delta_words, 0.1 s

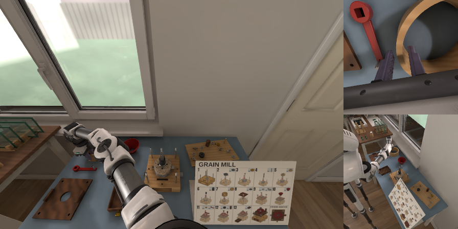R -512 661 451, 0 100 0, -6 0 100, 28. Base. Camera 720, 0 60 80, 100 0 0

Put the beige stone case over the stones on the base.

R down 4 tipaway 0 B500500500
